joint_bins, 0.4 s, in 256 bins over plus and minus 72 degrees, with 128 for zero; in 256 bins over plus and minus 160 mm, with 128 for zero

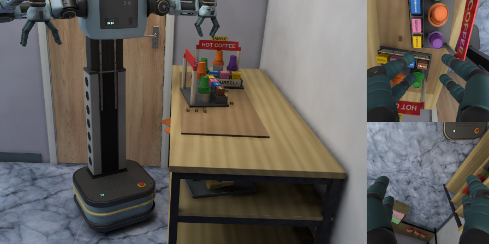R joints -49 80 75 124 99 -115 -63, 319 -410 309, 0 0 -100, 0 100 0, 112, tips 19 -66 131, 19 66 131, -19 66 131, -19 -66 131. L joints 0 85 26 126 -78 113 -73, 337 365 313, 1 -1 -100, -35 -94 0, 39, tips 19 28 131, 19 -28 131, -19 -28 131, -19 28 131. Torso joints 777. Base. Camera 1884 -705 619, -78 49 -39, 51 86 6

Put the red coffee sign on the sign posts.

128 128 128 128 128 128 128 255 128 128 128 128 128 128 128 128 128 128 128 128 128 126 128 128 127 130 127 92 128 128 128 128 128 128 128 128 128 128 128 128 128 128 128 128
